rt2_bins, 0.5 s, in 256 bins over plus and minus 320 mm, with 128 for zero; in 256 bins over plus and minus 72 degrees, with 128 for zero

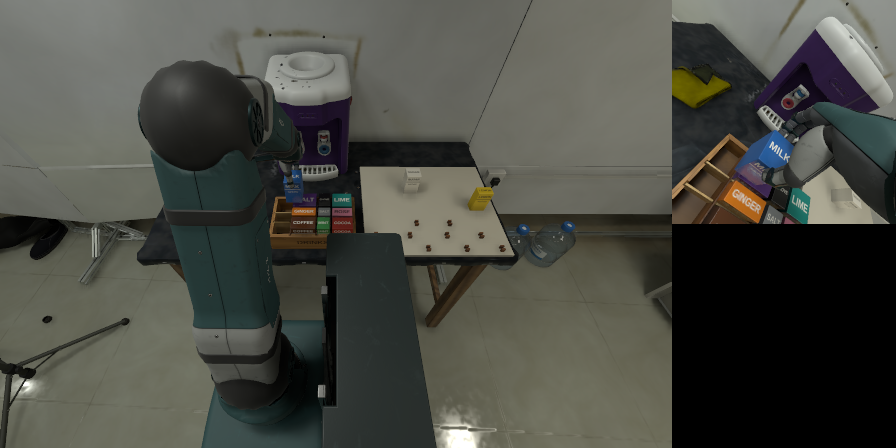R 68 -529 957, -1 0 -100, 0 -100 0, 51, tips 15 12 124, 24 79 125, 6 79 125. Base. Head -90 52. Camera -59 98 1533, 0 -61 -79, -100 0 0

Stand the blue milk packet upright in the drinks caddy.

0 128 128 128 128 128 128 161 128 130 128 128 127 128 128 127 128 148 128 128 128 128
